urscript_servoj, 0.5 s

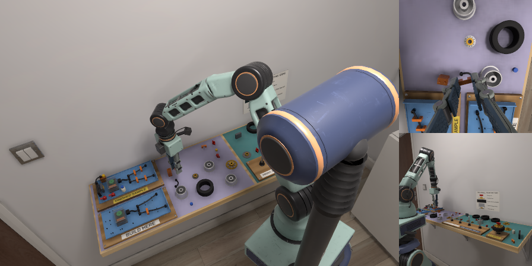R joints 17 34 39 100 -26 56 -55, 514 104 100, 0 0 -100, -100 5 0, 24. Torso joints 354. Base. Camera -161 465 1005, 57 -43 -70, -68 -72 -11
servoj([0.2994, 0.5907, 0.6868, 1.7458, -0.4472, 0.9690, -0.9534])
rq_move(211)
set_torso([0.354])
set_base([0.000, 0.000, 0.0000])

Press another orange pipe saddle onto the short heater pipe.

servoj([-0.0426, 0.7095, 0.5969, 1.5466, -0.4429, 1.0343, -0.5201])
rq_move(233)
